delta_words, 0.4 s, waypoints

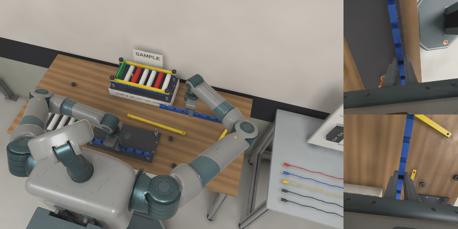R 121 1300 797, 0 100 0, -27 0 -96, 16. L -267 1379 633, 0 100 0, -27 0 -96, 16. Base. Camera 2235, 1 86 52, 100 -1 0

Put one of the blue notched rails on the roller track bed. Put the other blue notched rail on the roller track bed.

R up 1 tipaway 0 close 16 L right 0 tipaway 0 open 14
